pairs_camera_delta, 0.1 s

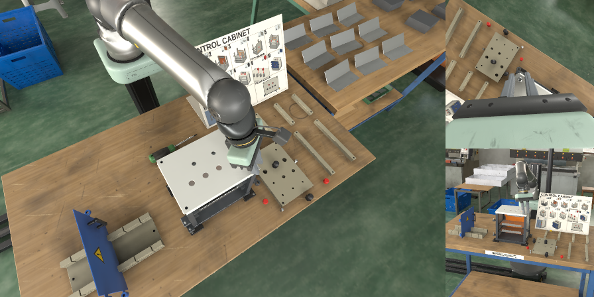R 85 42 558, 33 56 76, -35 82 -45, 21. Base. Camera 750, 2 -47 -88

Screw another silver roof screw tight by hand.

position x=+1 y=+0 z=+1 rotation rx=+0.3 ry=-8.5 rz=-15.8 | base forward=+0 left=+0 turn_left=+0.0
